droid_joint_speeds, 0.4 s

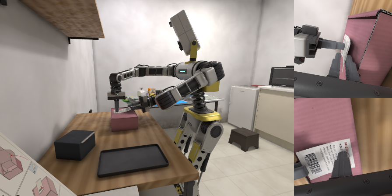R joints 91 10 -100 60 96 -82 -40, 548 -50 941, 0 0 -100, 100 -1 0, 0. L joints 64 5 -106 104 -15 -103 13, 460 -49 952, 98 -1 -21, -21 0 -98, 13. Torso joints 435. Base. Camera 574 879 1202, -24 -95 -20, -97 24 0

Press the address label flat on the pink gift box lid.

[0.00, 0.00, 0.00, 0.00, 0.00, 0.00, 0.00, 1.00, -0.03, -0.01, -0.02, 0.17, -0.04, -0.19, -0.04, 0.88, 0.000, 0.000, 0.000, 0.000]
